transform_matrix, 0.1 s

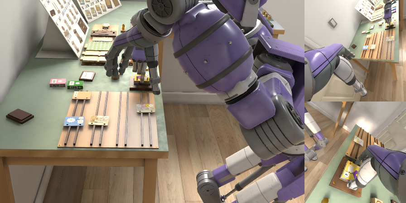R 401 -272 34, 0 2 -100, 6 100 2, 38, tips 14 10 125, 15 83 126, 6 44 69, -10 41 61. L 421 340 323, 0 -1 -100, -67 75 0, 96, tips 15 12 123, 21 -106 124, 4 -106 125, -13 -107 122. Base. Camera 417 1060 676, -4 -87 -49, -100 2 4
right matrix: -0.998 0.059 -0.004 0.401 0.059 0.998 0.020 -0.272 0.005 0.019 -1.000 0.034; gripper: 0.038; thumb: 0.014 0.010 0.125; index: 0.015 0.083 0.126; middle: 0.006 0.044 0.069; ring: -0.010 0.041 0.061
left matrix: -0.745 -0.667 -0.005 0.421 -0.667 0.745 -0.009 0.340 0.009 -0.003 -1.000 0.323; gripper: 0.096; thumb: 0.015 0.012 0.123; index: 0.021 -0.106 0.124; middle: 0.004 -0.106 0.125; ring: -0.013 -0.107 0.122
base: 0.000 0.000 0.000

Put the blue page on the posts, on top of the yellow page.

right gripper: 0.041; thumb: 0.014 0.008 0.125; index: 0.015 0.085 0.126; middle: 0.006 0.044 0.072; ring: -0.010 0.041 0.064
